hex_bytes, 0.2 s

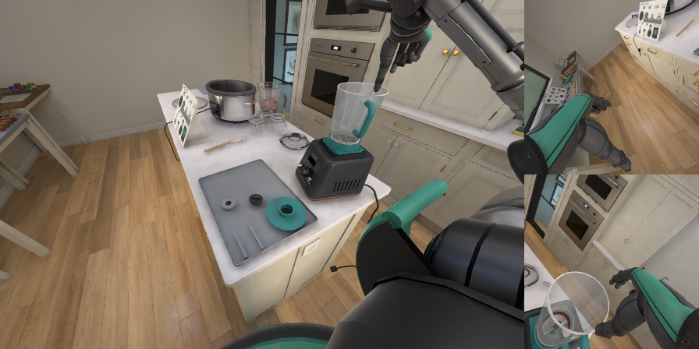R 323 102 517, 19 95 25, 59 -31 74, 78, tips 15 0 125, 24 94 126, 6 93 125, -10 40 66, -21 39 60. L -553 158 60, 0 100 0, 50 0 -87, 96, tips 15 12 123, 21 -106 124, 4 -106 125, -13 -107 122, -28 -104 102. Base. Head -30 40. Camera 533, 1 65 76, 100 -1 0

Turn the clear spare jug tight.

6F17BC7F86108C764C2AE800800800800800800800800800800800800800800800800800800800800800000800800800800800800800800800800800800800800800800800800800800
